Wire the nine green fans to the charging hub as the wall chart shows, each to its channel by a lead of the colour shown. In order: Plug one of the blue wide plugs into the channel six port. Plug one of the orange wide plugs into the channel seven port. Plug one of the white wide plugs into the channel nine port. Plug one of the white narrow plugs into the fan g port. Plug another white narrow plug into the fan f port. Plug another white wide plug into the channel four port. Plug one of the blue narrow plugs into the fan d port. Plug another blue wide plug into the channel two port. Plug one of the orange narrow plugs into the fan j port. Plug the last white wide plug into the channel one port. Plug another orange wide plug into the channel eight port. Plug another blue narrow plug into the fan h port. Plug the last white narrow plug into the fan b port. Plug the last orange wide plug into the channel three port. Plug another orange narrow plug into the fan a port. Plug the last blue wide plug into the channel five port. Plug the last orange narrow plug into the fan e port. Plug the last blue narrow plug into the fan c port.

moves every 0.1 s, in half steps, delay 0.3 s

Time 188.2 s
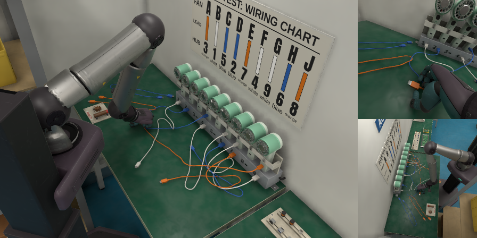C541 R461722503483594530587500549016t517525606i517568608m506544574r490540566l479539559e478593460

hold
Ri501495500
R498500499t500502500i500495500
Ri500495500
Rt500502500i500495500
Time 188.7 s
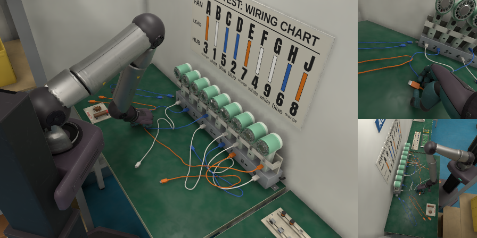C541 R461722503483594530587500550010t517529606i518565608m506544574r490540566l479539559e478593460

Rt500503500i501495500
Rt500504500i501494500
Rt501503499i501495498
Rt501510495i502489493m500500497r500500498l500501498
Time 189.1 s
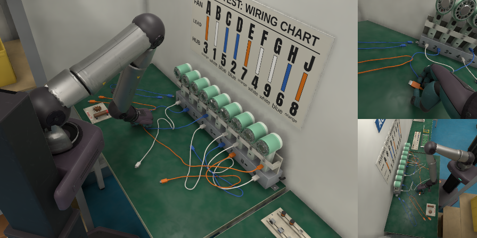C541 R461722503483594529587500550006t517531606i518560609m507544574r490540566l479539559e478593460

Rt502517491i503483489r500500497l501500497
Rt502519490i504482488m500500497l501501497
Rm500500497r500500497l501501497
Rm500500497r500500497
Rm500500497l500500498
